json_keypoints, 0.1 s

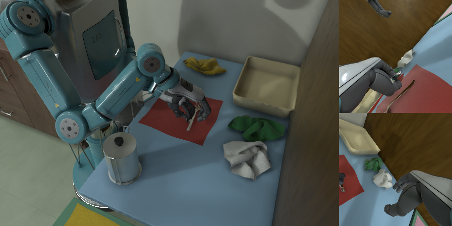R 511 -171 1032, 0 0 -100, 96 26 0, 49, tips 15 15 124, 21 79 125, 4 79 125. L 456 -1 846, 51 5 -86, -86 12 -50, 0, tips 17 -42 121, 20 -56 124, 4 -57 124. Base. Camera 661 -713 1582, -26 67 -70, 93 37 0
{"right": {"points": [511.5, -171.1, 1152.5, 477.9, -180.2, 1032.6, 544.5, -162.0, 1032.4], "thumb": [15.1, 15.0, 124.2], "index": [21.1, 79.1, 125.3], "middle": [4.2, 78.9, 125.1]}, "left": {"points": [394.8, -7.3, 949.7, 446.9, -0.1, 841.4, 464.1, -2.4, 851.4], "thumb": [17.4, -42.3, 121.3], "index": [20.1, -56.4, 124.1], "middle": [4.2, -57.3, 124.4]}, "base": [0.0, 0.0, 0.000]}

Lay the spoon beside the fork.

{"right": {"points": [511.5, -171.0, 1152.5, 478.0, -180.1, 1032.6, 544.5, -162.0, 1032.4], "thumb": [15.6, 14.7, 124.4], "index": [21.1, 78.9, 125.3], "middle": [4.2, 78.8, 125.1]}, "left": {"points": [395.0, -8.1, 940.6, 447.3, -1.0, 832.4, 464.5, -3.4, 842.4], "thumb": [19.3, -58.9, 113.6], "index": [19.8, -42.2, 118.1], "middle": [4.6, -52.3, 121.9]}}
